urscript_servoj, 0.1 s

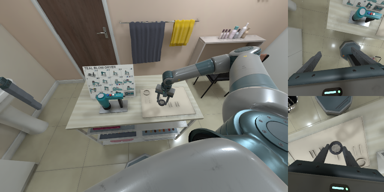R joints 84 61 -115 118 -109 65 -71, 473 -349 929, 1 0 -100, 73 69 1, 58. L joints -27 131 33 123 120 -71 49, 463 327 1275, 0 0 -100, 0 -100 0, 128. Torso joints 866. Base. Head -24 52. Camera 123 -32 1584, 56 -25 -79, -40 -91 0
servoj([1.4586, 1.0640, -2.0063, 2.0631, -1.9013, 1.1302, -1.2410]) # right
rq_move(139) # right
servoj([-0.4645, 2.2782, 0.5718, 2.1533, 2.1030, -1.2364, 0.8542]) # left
rq_move(0) # left
set_torso([0.866])
set_base([0.000, 0.000, 0.0000])
set_head([-0.4162, 0.9053])

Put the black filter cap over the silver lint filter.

servoj([1.5119, 0.9314, -1.9781, 2.0583, -1.8346, 1.1847, -1.3244]) # right
rq_move(159) # right
servoj([-0.4620, 2.2773, 0.5723, 2.1534, 2.1047, -1.2382, 0.8536]) # left
set_torso([0.865])
set_base([0.000, 0.000, -0.0003])
